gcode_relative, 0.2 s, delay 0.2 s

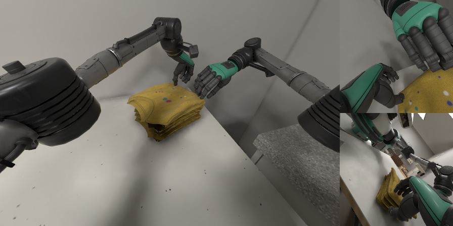R 625 -151 917, -3 47 -88, -56 72 40, 41, tips 15 19 124, 21 75 125, 4 74 125, -12 75 122, -28 77 109. L 734 -69 920, 13 17 -98, -62 78 5, 40, tips 15 -19 124, 21 -74 125, 4 -74 125, -13 -75 122, -28 -77 109. Base. Head -2 22. Camera 225 -3 1162, 77 -3 -63, -3 -100 1

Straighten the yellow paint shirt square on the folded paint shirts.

T1 G91 G1 X-2.9 Y-1.4 Z8.6 A-0.4 B-0.3 C-0.9 S40.9
T2 G91 G1 X-1.9 Y3.0 Z7.1 A-0.4 B-0.4 C0.0 S40.1
